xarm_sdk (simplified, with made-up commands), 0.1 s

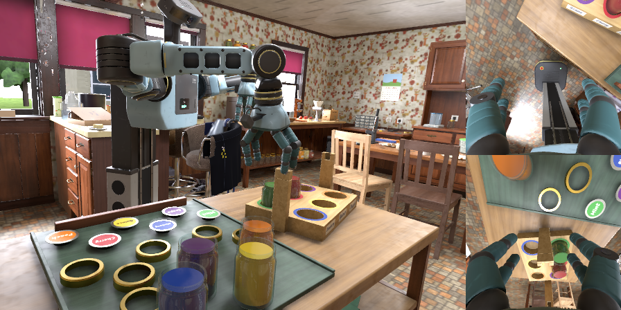R 493 -382 197, 7 19 -98, -92 40 1, 78, tips 19 -47 131, 19 47 131, -19 47 132, -19 -48 131. L 320 102 259, 0 0 -100, 0 -100 0, 112, tips 19 66 131, 19 -66 131, -19 -66 131, -19 66 131. Base. Camera 587 -1066 340, -25 95 -19, 96 27 5
right.set_servo_cartesian([493.0, -381.9, 196.8, 179.5, 11.5, -113.6])
right.set_gripper_position(592)
right.move_thumb(18.7, -46.7, 130.9)
right.move_index(18.6, 47.3, 131.4)
right.move_middle(-18.6, 47.4, 131.6)
right.move_ring(-18.6, -47.5, 131.2)
left.set_servo_cartesian([319.8, 101.7, 258.9, -180.0, 0.1, 0.0])
left.set_gripper_position(850)
left.move_thumb(18.6, 66.1, 131.0)
left.move_index(18.6, -66.1, 131.1)
left.move_middle(-18.6, -66.1, 131.0)
left.move_ring(-18.6, 66.1, 131.0)
base.move(0.0, 0.0, 0.0)

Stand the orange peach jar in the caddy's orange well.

right.set_servo_cartesian([495.2, -446.9, 169.9, 179.7, 15.8, -108.3])
right.set_gripper_position(596)
right.move_index(18.6, 48.3, 131.3)
right.move_middle(-18.6, 47.8, 131.5)
right.move_ring(-18.6, -47.6, 131.2)
left.set_servo_cartesian([319.5, 101.7, 258.7, -179.9, 0.0, 0.0])
